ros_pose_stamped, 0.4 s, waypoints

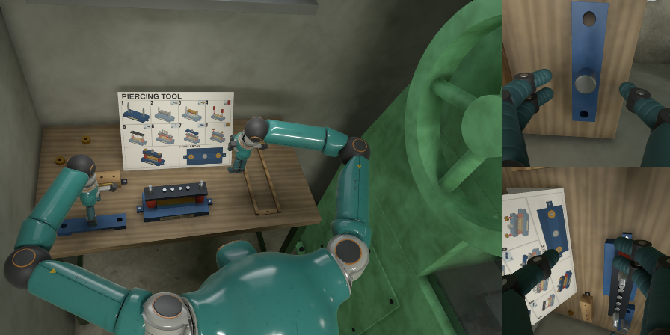R 527 -135 203, 33 7 -94, -93 16 -32, 60, tips 0 -39 145, 12 38 147, -12 38 146. L 509 334 102, 3 -2 -100, -99 16 -3, 75, tips 0 46 146, 12 -45 147, -12 -45 146. Base. Camera -217 304 1216, 52 -37 -77, -38 -91 18
right_pose: {position: {x: 0.5265, y: -0.1352, z: 0.2030}, orientation: {x: -0.642, y: 0.748, z: -0.084, w: 0.148}}
right_gripper: {position: 0.0603}
right_thumb: {thumb_x: 0.0000, thumb_y: -0.0394, thumb_z: 0.1453}
right_index: {index_x: 0.0115, index_y: 0.0381, index_z: 0.1466}
right_middle: {middle_x: -0.0115, middle_y: 0.0380, middle_z: 0.1464}
left_pose: {position: {x: 0.5089, y: 0.3344, z: 0.1018}, orientation: {x: -0.648, y: 0.761, z: -0.016, w: 0.003}}
left_gripper: {position: 0.0745}
left_thumb: {thumb_x: 0.0000, thumb_y: 0.0463, thumb_z: 0.1455}
left_index: {index_x: 0.0115, index_y: -0.0454, index_z: 0.1467}
left_middle: {middle_x: -0.0115, middle_y: -0.0454, middle_z: 0.1464}
base: {forward: 0.0000, left: 0.0000, turn_left: 0.000}

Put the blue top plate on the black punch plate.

right_pose: {position: {x: 0.5266, y: -0.1354, z: 0.2030}, orientation: {x: -0.642, y: 0.748, z: -0.084, w: 0.148}}
right_gripper: {position: 0.0612}
right_thumb: {thumb_x: 0.0000, thumb_y: -0.0396, thumb_z: 0.1453}
right_index: {index_x: 0.0115, index_y: 0.0388, index_z: 0.1466}
right_middle: {middle_x: -0.0115, middle_y: 0.0388, middle_z: 0.1464}
left_pose: {position: {x: 0.5136, y: 0.3507, z: 0.0767}, orientation: {x: -0.649, y: 0.761, z: -0.006, w: -0.003}}
left_gripper: {position: 0.0749}
left_thumb: {thumb_x: 0.0000, thumb_y: 0.0461, thumb_z: 0.1454}
left_index: {index_x: 0.0115, index_y: -0.0459, index_z: 0.1465}
left_middle: {middle_x: -0.0115, middle_y: -0.0458, middle_z: 0.1464}
base: {forward: 0.0002, left: 0.0000, turn_left: 0.000}
